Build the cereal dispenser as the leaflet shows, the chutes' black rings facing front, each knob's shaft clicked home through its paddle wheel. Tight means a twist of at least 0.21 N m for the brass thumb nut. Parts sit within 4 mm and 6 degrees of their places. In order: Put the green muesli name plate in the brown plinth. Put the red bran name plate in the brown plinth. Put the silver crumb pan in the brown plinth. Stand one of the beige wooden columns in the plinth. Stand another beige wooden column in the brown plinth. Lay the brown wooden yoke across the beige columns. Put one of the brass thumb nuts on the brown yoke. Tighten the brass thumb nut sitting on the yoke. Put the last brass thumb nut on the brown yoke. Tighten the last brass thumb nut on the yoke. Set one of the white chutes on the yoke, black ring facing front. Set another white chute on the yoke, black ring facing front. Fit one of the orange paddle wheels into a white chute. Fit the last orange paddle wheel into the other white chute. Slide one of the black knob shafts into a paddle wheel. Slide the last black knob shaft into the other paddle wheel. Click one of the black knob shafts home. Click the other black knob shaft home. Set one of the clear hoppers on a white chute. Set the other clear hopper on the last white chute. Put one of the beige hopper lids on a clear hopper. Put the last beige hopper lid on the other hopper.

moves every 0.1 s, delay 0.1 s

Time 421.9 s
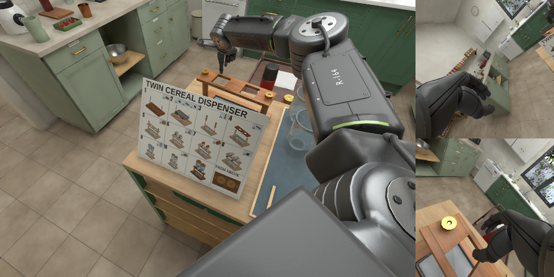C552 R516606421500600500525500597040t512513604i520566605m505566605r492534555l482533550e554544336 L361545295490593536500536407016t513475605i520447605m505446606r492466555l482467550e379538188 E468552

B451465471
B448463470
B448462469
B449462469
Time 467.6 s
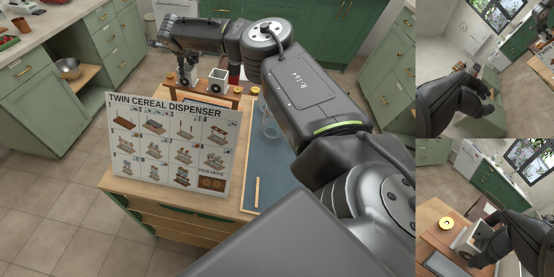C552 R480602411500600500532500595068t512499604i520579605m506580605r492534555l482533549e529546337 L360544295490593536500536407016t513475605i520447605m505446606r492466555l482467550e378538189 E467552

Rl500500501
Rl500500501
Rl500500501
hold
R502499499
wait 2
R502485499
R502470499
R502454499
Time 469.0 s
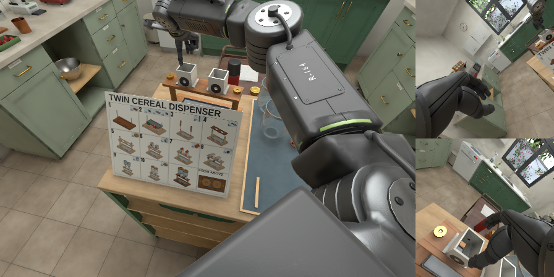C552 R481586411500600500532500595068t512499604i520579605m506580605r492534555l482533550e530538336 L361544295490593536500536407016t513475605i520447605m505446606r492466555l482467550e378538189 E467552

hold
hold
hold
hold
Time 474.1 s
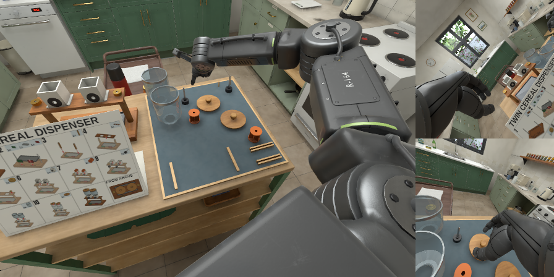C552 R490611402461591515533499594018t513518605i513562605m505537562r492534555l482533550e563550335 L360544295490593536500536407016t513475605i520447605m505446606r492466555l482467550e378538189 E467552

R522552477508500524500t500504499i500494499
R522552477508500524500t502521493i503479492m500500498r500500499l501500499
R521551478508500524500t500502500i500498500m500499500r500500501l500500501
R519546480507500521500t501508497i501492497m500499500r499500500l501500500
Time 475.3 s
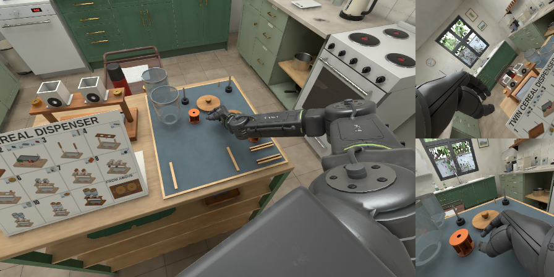C552 R502642389423557528534500594005t512527604i513552605m505536562r492534555l482533550e581580320 L360544296490593536500536407016t513475605i520447605m505446606r492466555l482467550e378538190 E467552

R500500499
R493504502
R484511506e483520500
R477515509e476528499
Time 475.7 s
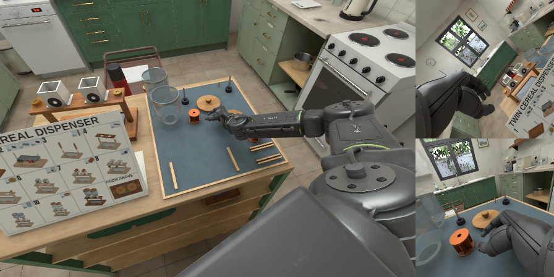C552 R500644390423557528534500594005t512526605i513552605m505537562r492534556l482533550e579582321 L360544295490593536500536407016t513475605i520447605m505446606r492466555l482467550e378538190 E467552

R475518510e473530498
R478516508e475526498
R483513506500500500500e479520498
R489508503e486513498
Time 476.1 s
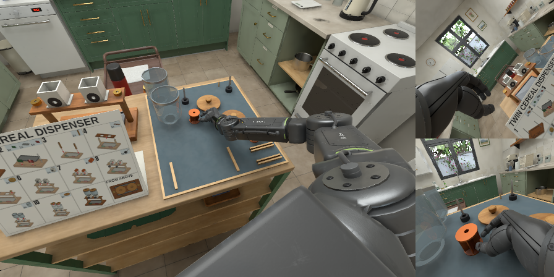C552 R492649393423557528534500594005t512526605i513552605m505537562r492534556l482533550e572590320 L360544295490593536500536407016t513475605i520447605m505446606r492466555l482467550e378538190 E467552

hold
hold
hold
hold
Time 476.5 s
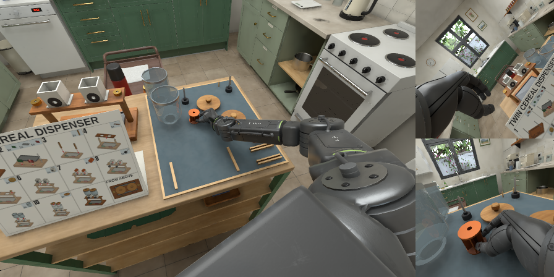C552 R491650394423557528534500594005t512526605i513552605m505537562r492534556l482533550e570592319 L360544295490593536500536407016t513475605i520447605m505446606r492466555l482467550e378538190 E467552

hold
hold
R500499500
hold
R500499500
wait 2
Rt500503500i500499500
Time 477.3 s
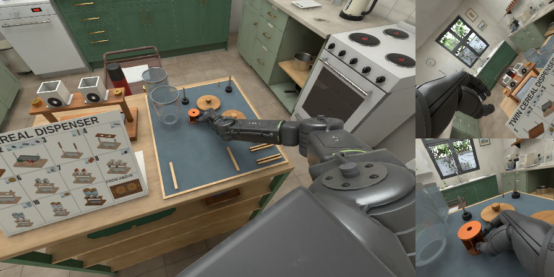C552 R491650394423557528534500594005t512526605i513552605m505537562r492534556l482533550e570592320 L360544295490593536500536407016t513475605i520447605m505446606r492466555l482467550e378538190 E467552

Rt500506500i500496500
hold
Rt500505500i500496500
Rt500505500i500496500
Rt500505500i500496500
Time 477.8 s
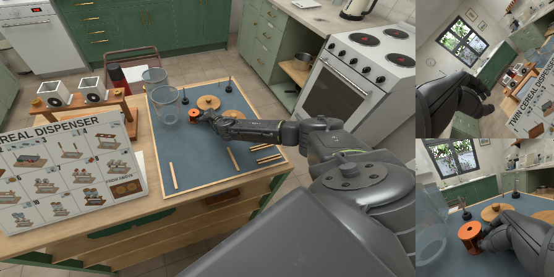C552 R490650394423557528534500594000t512533605i513548605m505536562r492534556l482533550e570592320 L360544295490593536500536407016t513475605i520447605m505446606r492466555l482467550e378538190 E467552

Ri500495500
Rt501506498i501494498l500500499
Rt501512495i502488495m500500498r500500498l500500498
Rt502519491i503483491m500500497
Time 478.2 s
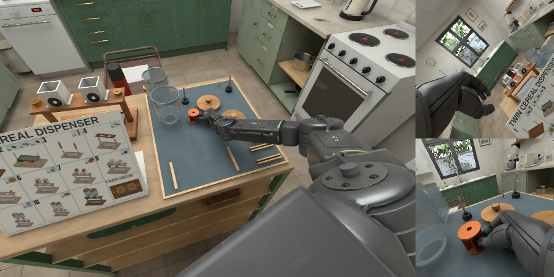C552 R491650394423557528534500594000t512535605i514546606m505536562r492534555l482533550e570592320 L360544295490593536500536407016t513475605i520447605m505446606r492466555l482467550e378538190 E467552

Rt502518492r500500497l501500498
Rt502518492i503482492m500500497l501500498
Rt502517493r500500498
R501498499m500500497r500500498l500500498
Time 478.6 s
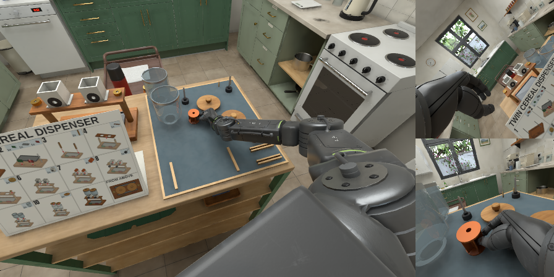C552 R490650394423557528534500594000t512537604i515546605m505537558r492534552l483533547e570592320 L360544295490593536500536407016t513475605i520447605m505446606r492466555l482467550e378538190 E467552

R501488498e504497500
R501475497501499499500t503517493m500500497r500500498l500500498e511494499
R502468490504495495500e518489498
R502466481506490490500m500500498r500500498l500501498e522483499
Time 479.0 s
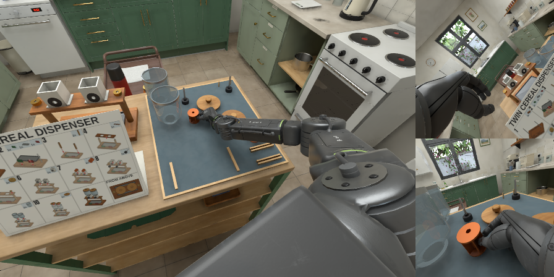C552 R491646393423558528533499594000t511536604i514545605m505537555r492533550l482533545e573590319 L360544295490593536500536407016t513475605i520447605m505446606r492466555l482467550e378538190 E467552

R501465474509487487500e523477501
R499463471510485485500
R496456470510485485500t504517493m500501499r500501499l500501499
R492447472510485485500
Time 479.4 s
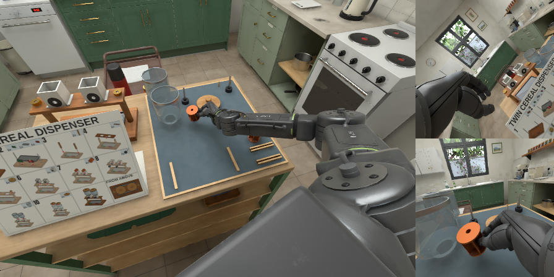C552 R491635386429566524520486597000t511536604i514545605m505537554r492533548l482534544e580582320 L360544295490593536500536407016t513475605i520447605m505446606r492466555l482467550e378538190 E467552

R487440475510485485500
R483435480509486486500
R479433488509486486500r499501499
R475433496508487487500e491472515
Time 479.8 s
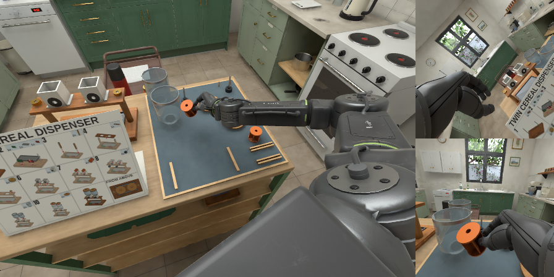C552 R486616379437575521501475597000t512536604i514545605m505538553r492534548l482535543e583572322 L360544295490593536500536407016t513475605i520447605m505446606r492466555l482467550e378538190 E467552

R471435504508487487500e481473519
R468437511508487488500
R466439518508487488500
R464441523509487487500
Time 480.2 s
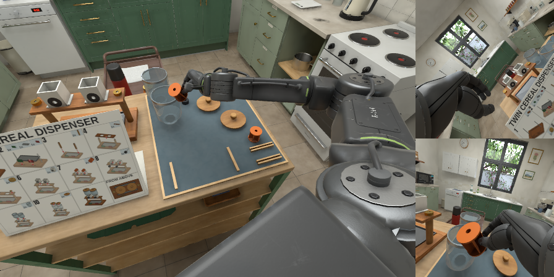C552 R477596381445582519484467593000t512536604i514545605m505538553r491535547l482535543e576564328 L360544296490593536500536407016t513475605i520447605m505446606r492466555l482467550e378538190 E467552

R465447526510486486500
R466455527510485485500
R468463528511485485500
R471470527511485485500t505518493r500501500
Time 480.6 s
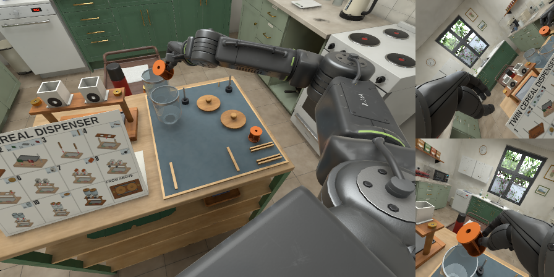C552 R466581389456588520464463586000t512536604i514545605m505538553r491535547l482535543e564557334 L360544295490593536500536407016t513475605i520447605m505446606r492466555l482467550e378538190 E467552

R480480520509489489500
hold
hold
hold
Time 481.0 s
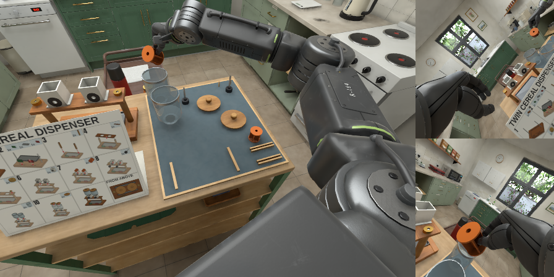C552 R460575395464591522450461577000t512536605i514545606m505538553r491536547l482535543e557553336 L360544295490593536500536407016t513475605i520447605m505446606r492466555l482467550e378538189 E467552

hold
hold
hold
hold
R501500499
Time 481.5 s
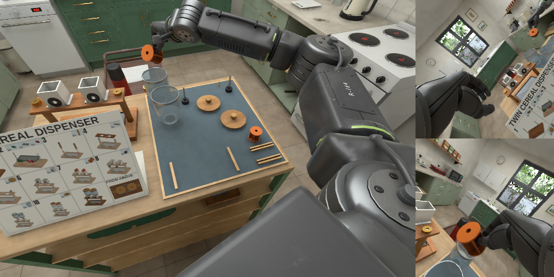C552 R460575396464590523450461577000t512536605i514545606m505538553r491536547l482535543e557553336 L360544295490593536500536407016t513475605i520447605m505446606r492466555l482467550e378538189 E467552

hold
R502500499
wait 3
B502501504
B509504516
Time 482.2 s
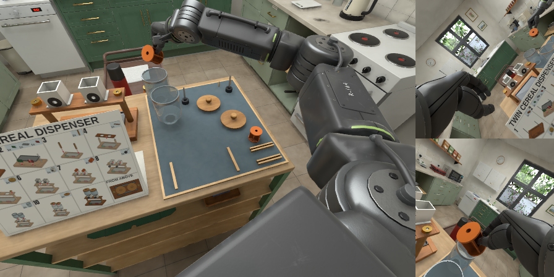C552 R460575396464590523450460577000t512536605i514545606m505538553r491536547l482535543e556553336 L360544295490593536500536407016t513475605i520447605m505446606r492466555l482467550e378538189 E467552

B519508534
R496501500 B528513549
B533516557
B534516558
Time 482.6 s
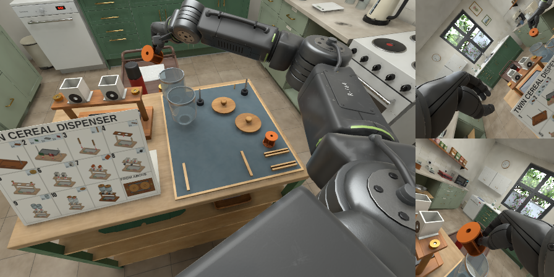C552 R459575396464590523450460577000t512536605i514545606m505538553r491536547l482535543e550554339 L360544296490593536500536407016t513475605i520447605m505446606r492466555l482467550e375538189 E467552

R499498497500500499500 B530513553
R505496495 B522510540
B512506522
hold
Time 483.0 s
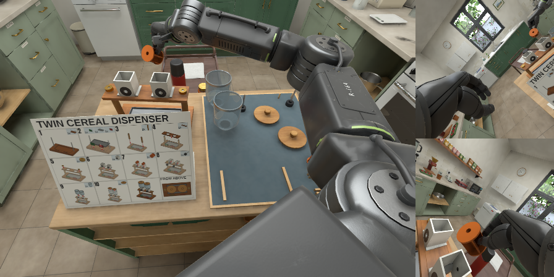C552 R461575395465591523450461577000t512536605i514545606m505538553r491536547l482535543e559553335 L361545295491593536500536407016t513475605i520447605m505446606r492466555l482467550e380538187 E468552

hold
hold
hold
hold
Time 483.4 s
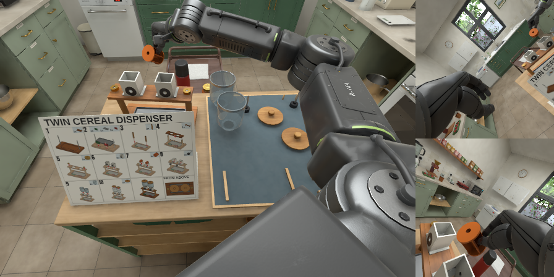C552 R460575396464591523450461577000t512536605i514545606m505538553r491536547l482535543e555553337 L360543295490593536500537407016t513475605i520447605m505446606r492466555l482467550e377538190 E467552

hold
hold
hold
hold
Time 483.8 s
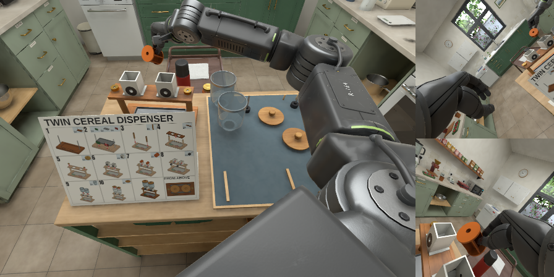C552 R460575395465591523450461577000t512536605i514545606m505538553r491536547l482535543e557553336 L361544295490593536500536407016t513475605i520447605m505446606r492466555l482467550e379538189 E467552

hold
hold
hold
hold
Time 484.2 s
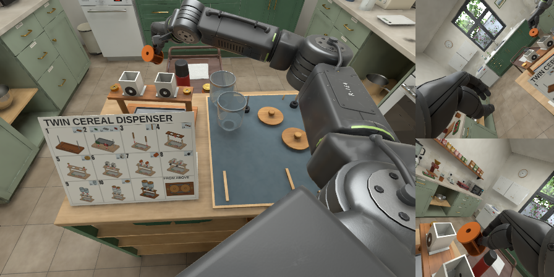C552 R460575396465591523450461577000t512536605i514545606m505538553r491536547l482535543e556553336 L360544295490593536500536407016t513475605i520447605m505446606r492466555l482467550e378538189 E467552

R494501499503496495500
R486503499507491491500
R479505500509488487500
R477506500510487486500
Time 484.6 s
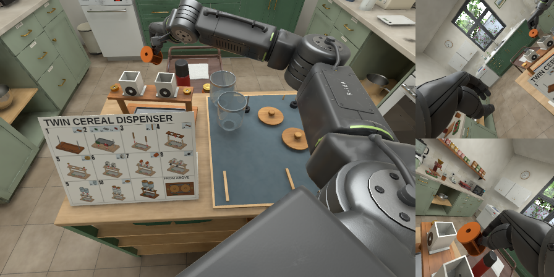C552 R458576396469592524443461573000t512536605i514545606m505538553r491536547l482535543e552552337 L360544295490593536500536407016t513475605i520447605m505446606r492466555l482467550e378538190 E467552

R476506500511486485500
R476506500511486485500
R477506499511486485500
R477506499511486485500
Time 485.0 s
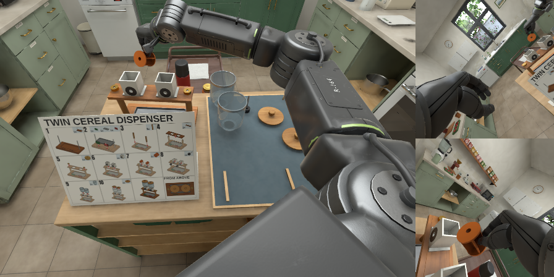C552 R450578396480593531427465559000t512536605i514545606m505538553r491536547l482535543e544551338 L360544295490593536500536407016t513475605i520447605m505446606r492466555l482467550e378538189 E467552

R477506499511486485500
R476506499511486485500
R476507499511486485500
R476507499511486485500
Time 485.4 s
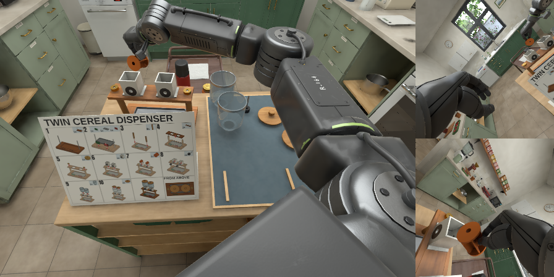C552 R442580397490591540414472542000t512536605i514545606m505538553r491536547l482535543e534549337 L360544295490593536500536407016t513475605i520447605m505446606r492466555l482467550e378538189 E467552

R477507499511486485500
R477506499511486485500t505517492
R478507499510486485500
R479506499510487486500
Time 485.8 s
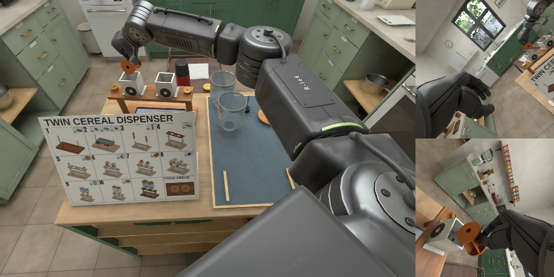C552 R435583397498587549405484525000t513536605i514545606m505538553r491536547l482535543e523549335 L361544295490593536500536407016t513475605i520447605m505446606r492466555l482467550e378538189 E467552

R485505499507490490500
hold
R498500499502498498500
hold
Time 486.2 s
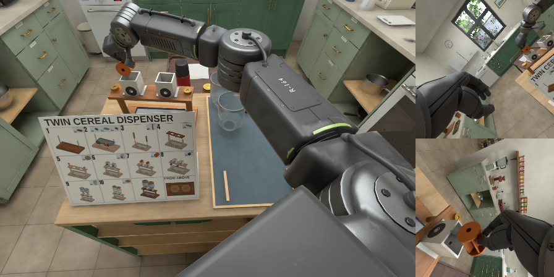C552 R430584398502583555401493515000t513536604i514545605m505538553r491536547l482535543e517549333 L361544295490593536500536407016t513475605i520447605m505446606r492466555l482467550e379538189 E467552

hold
hold
hold
hold
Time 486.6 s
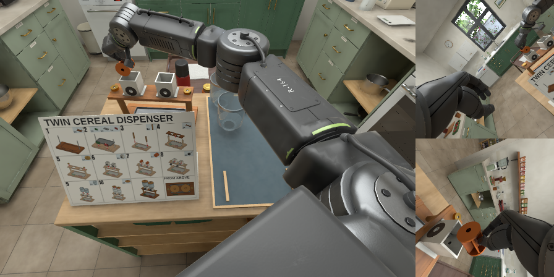C552 R430584398503583556401493514000t513536604i514545605m505538553r491536547l482535543e516549333 L361544295490593536500536407016t513475605i520447605m505446606r492466555l482467550e378538189 E467552

hold
R503499499
hold
hold
hold
